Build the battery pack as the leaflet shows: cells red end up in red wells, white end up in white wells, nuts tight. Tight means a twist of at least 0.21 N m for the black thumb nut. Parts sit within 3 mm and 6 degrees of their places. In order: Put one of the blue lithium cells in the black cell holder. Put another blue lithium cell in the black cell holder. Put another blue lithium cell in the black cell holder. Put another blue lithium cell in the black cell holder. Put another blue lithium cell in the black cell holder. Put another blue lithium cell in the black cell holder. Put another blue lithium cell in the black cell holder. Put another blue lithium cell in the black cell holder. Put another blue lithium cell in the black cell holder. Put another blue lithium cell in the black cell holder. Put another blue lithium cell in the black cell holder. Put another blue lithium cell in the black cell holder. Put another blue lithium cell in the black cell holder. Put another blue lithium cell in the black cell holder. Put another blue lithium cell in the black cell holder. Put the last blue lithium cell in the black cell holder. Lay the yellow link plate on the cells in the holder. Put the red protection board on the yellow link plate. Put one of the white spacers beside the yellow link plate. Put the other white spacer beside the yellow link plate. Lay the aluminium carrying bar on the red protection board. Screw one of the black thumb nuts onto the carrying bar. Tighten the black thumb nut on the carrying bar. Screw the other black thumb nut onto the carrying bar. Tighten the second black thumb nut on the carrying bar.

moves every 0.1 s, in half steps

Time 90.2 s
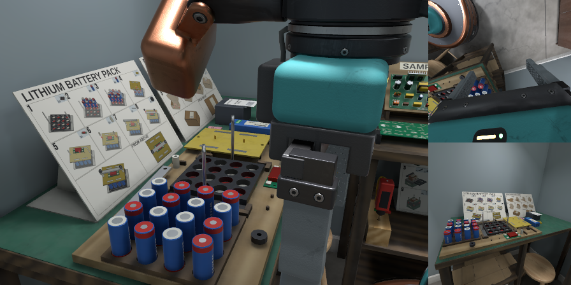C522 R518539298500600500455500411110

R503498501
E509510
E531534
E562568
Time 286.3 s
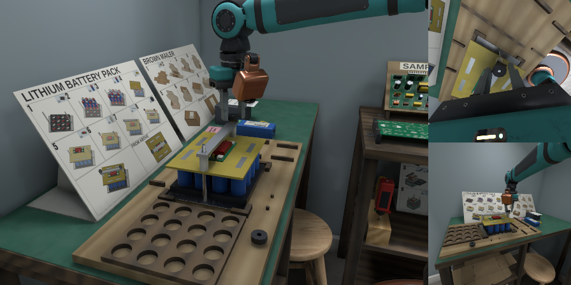C522 R512567452500600500591500541036

hold
hold
hold
R503498499502512501500
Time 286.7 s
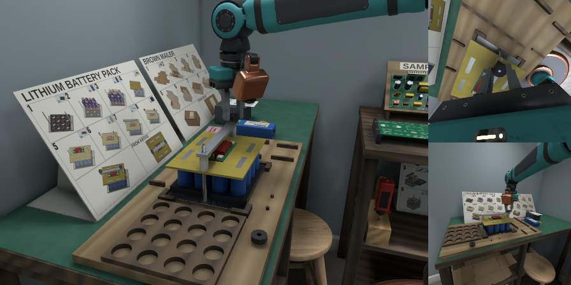C522 R512567452500600500591500541027

R503498499500552500500
R503498499500596500500
R503498499500628500500
R502498500500638500500
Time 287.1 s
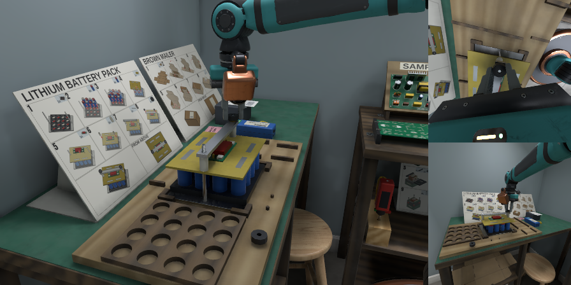C522 R512567452500600500600500499027

R502498500500642500500
R502498500500642500500
R502498499500642500500
R503498500500642500500
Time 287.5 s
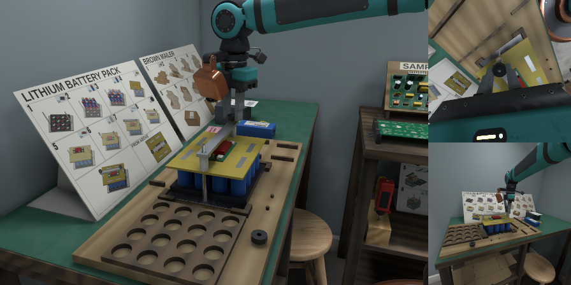C522 R512567452500600500574500432027

R503498500500642500500
R503498499500644500500
R503498499500644500500
R504498498500642500500
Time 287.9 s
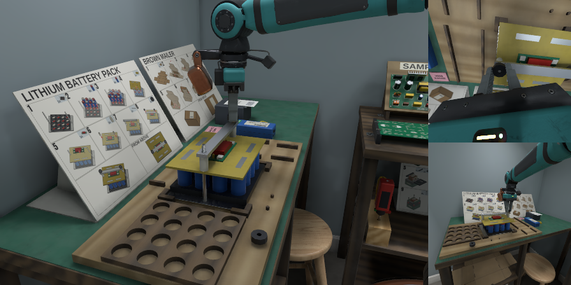C522 R512567452500600500499500400027

R504498498500642500500
R504498499500642500500
R503498498500642500500
R503498497500642500500
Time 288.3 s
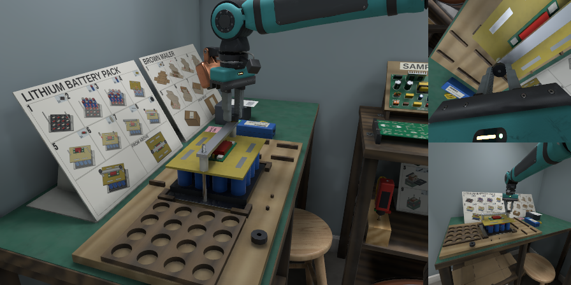C522 R512567452500600500419500442027

R504498498500642500500
R503498499500644500500
R502498498500644502500
R502498498500642502500
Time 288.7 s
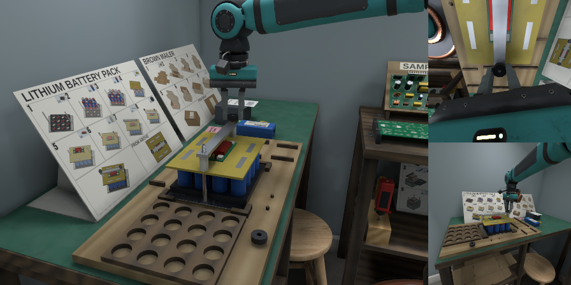C522 R512567452500600500402500522027

R502498498500642502500
R501498497500642500500
R502498499500642500500
R501498499500642500500
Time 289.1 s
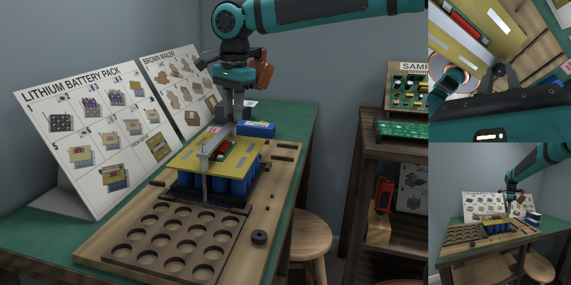C522 R512567452500600500451500587027

R501498498500642500500
R501498498500632500500
R502498498500592500500
hold
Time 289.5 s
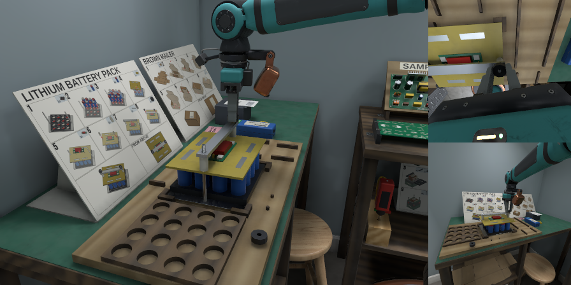C522 R512567452500600500524500597027

R502498500500516500500
hold
hold
R502498499500500500510
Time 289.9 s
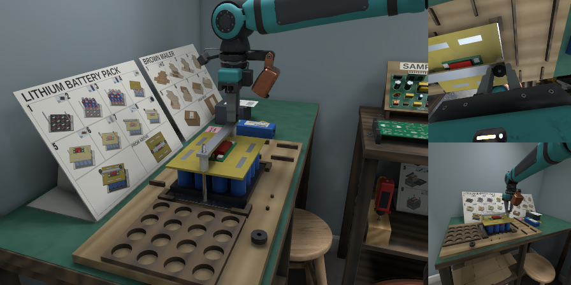C522 R512567452500600500530500595027

R502498499500500500509
hold
R501498497500472500500
R501498497500430500500
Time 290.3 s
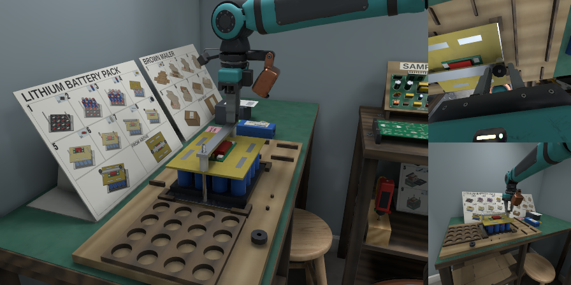C522 R512567452500600500527500596036

R501498498500392500500
R502498500502374500500
R502498500502368500500
R502496500502368500500
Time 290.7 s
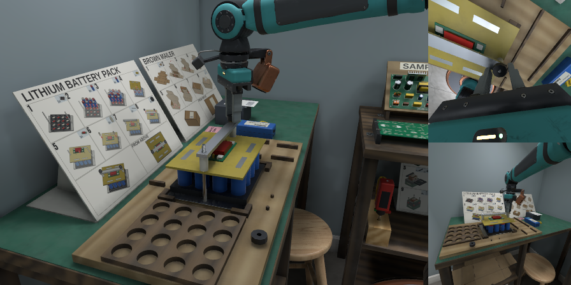C522 R512567452500600500462500592036

R501496498500366500500
R501498498500366500500
R501498499500366500500
R502498499500368500500
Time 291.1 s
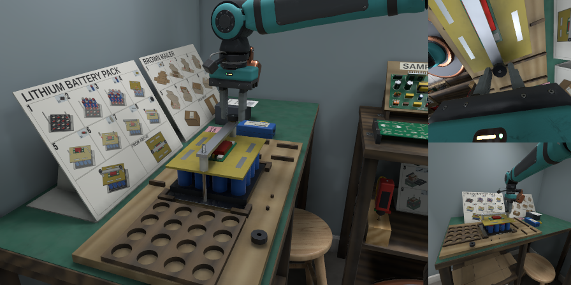C522 R512567452500600500412500547036

R502498499500368500500
R502498500500368500500
R502498500500394500500
R502498498500436500500
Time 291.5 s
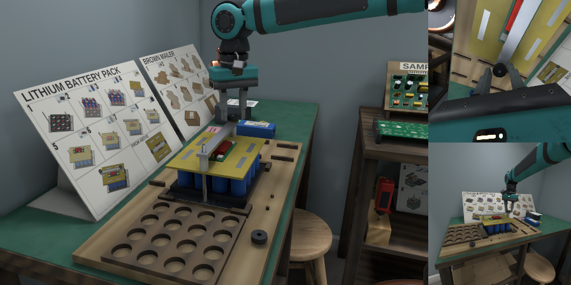C522 R512567452500600500406500465036

hold
R501498498499492502481
hold
hold
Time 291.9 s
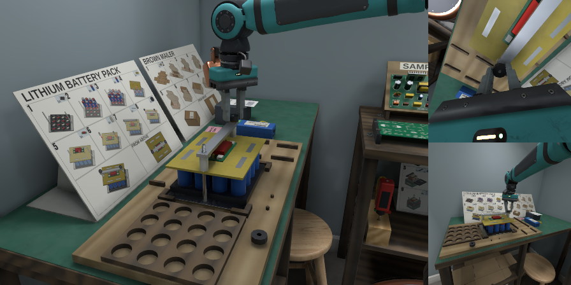C522 R512567452500600500411500454027

hold
hold
R503498499500530500500
R503498499500574500500
R503498499500614500500
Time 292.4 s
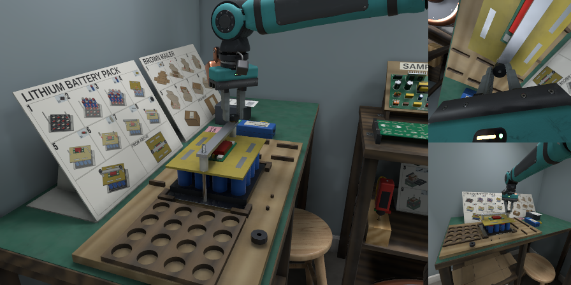C522 R512567452500600500405500468027

R502498501500634500500
R502498500500640500500
R502498500500642500500
R502498499500644500500
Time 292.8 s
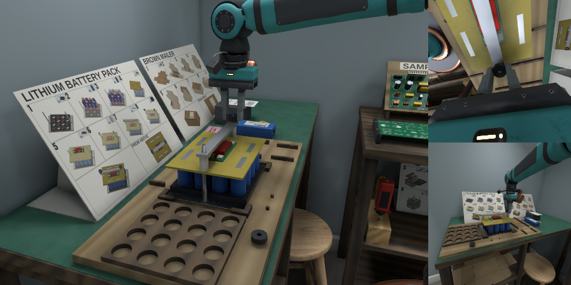C522 R512567452500600500411500546027

R502498499500644500500
R503498500500642500500
R503498500500642500500
R503498499500614500500
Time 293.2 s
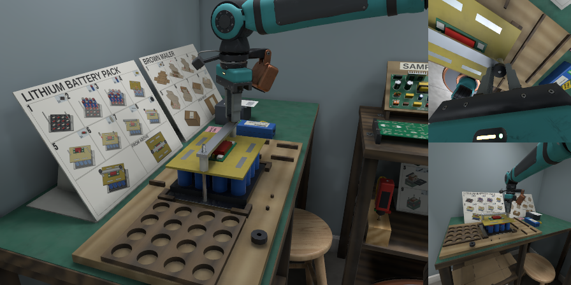C522 R512567452500600500475500597027

R502498499500568500500
R504498498500528500500
hold
hold
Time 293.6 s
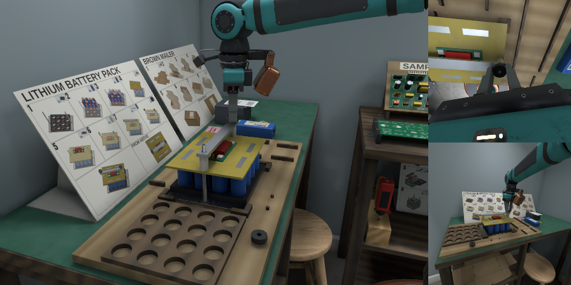C522 R512567452500600500504500600027

hold
R502498500
hold
hold
hold
R502498500500500500500
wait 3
R502498500500500500513
hold
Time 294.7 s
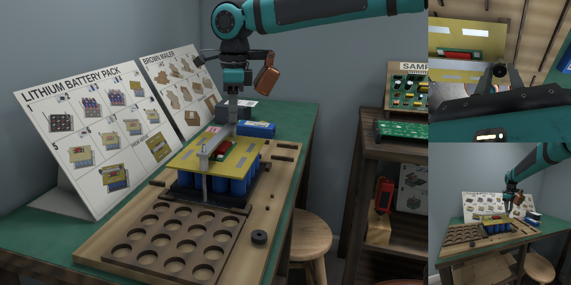C522 R512567452500600500505500600034

hold
hold
hold
R502498498500468500500
R502498498502424500500
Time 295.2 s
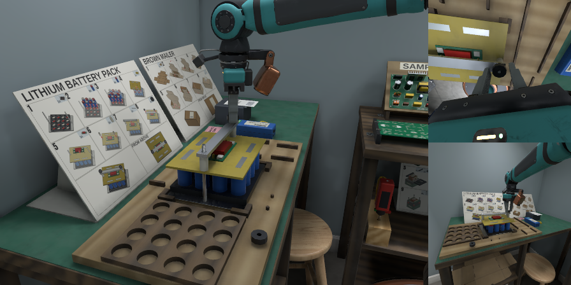C522 R512567452500600500496500600040

R502498498502386500500
R502496498500368500500
R502496499500360500500
R503498499500358500500
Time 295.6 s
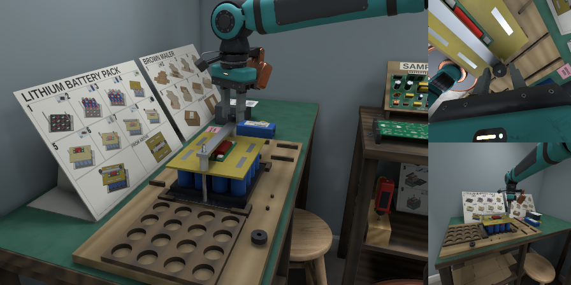C522 R512567452500600500428500569040

R501498498500358500500
R502498499500358500500
R502498499500358500500
R502498500500358502500
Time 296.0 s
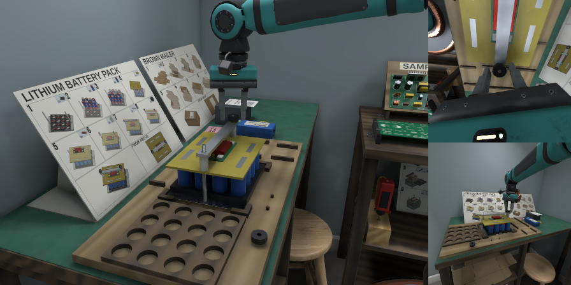C522 R512567452500600500400500493040

R502498498500386502500
R502498498500432500500
R503498499500472500500
hold
